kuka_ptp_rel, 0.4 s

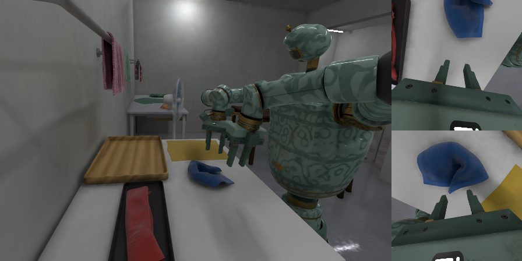R joints 90 24 -81 111 119 -115 80, 430 -45 102, 6 6 -100, 70 -71 0, 47. L joints 123 46 -114 125 117 -78 16, 426 157 133, 13 -14 -98, -98 -15 -11, 34. Torso joints 297. Base. Camera 693 702 386, -23 -94 -26, -97 22 6

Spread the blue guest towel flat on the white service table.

R: PTP_REL {A1 0.98, A2 -1.38, A3 -3.75, A4 0.10, A5 -1.34, A6 2.09, A7 17.39}
L: PTP_REL {A1 -1.65, A2 0.69, A3 0.37, A4 -1.12, A5 3.57, A6 2.02, A7 -0.13}
